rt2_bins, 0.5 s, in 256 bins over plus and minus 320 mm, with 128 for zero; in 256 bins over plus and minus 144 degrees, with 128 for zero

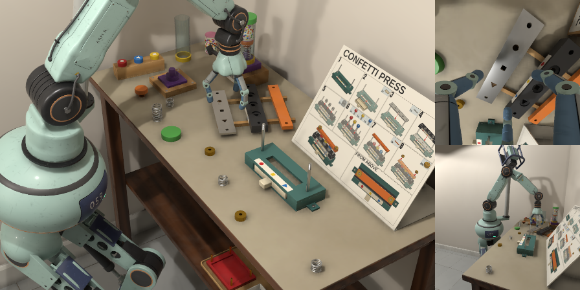R 276 382 854, 0 0 -100, 88 48 0, 93, tips 0 -55 146, 47 27 147, -47 27 147. Camera 811 -1180 1895, -28 76 -59, 94 34 0

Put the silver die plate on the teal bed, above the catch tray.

0 125 130 124 128 128 128 87 128 128 128 128 128 128 128 128 128
